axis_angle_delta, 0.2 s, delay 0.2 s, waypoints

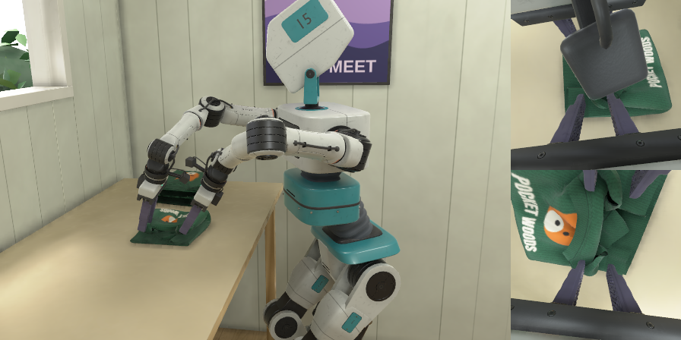R 590 -59 847, 23 -32 -92, 41 89 -21, 40. L 469 -1 847, 41 -39 -83, -41 -89 21, 40. Base. Camera 608 1421 1379, -24 -94 -25, -97 25 -2

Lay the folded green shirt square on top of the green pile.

right position: -0.6 -0.6 0.4; rotation: 0.93 -0.38 -0.05 6.1; gripper: 7.7
left position: 0.0 -1.0 0.4; rotation: 0.94 -0.33 -0.01 5.9; gripper: 7.8
base: 0.0 0.0 0.0
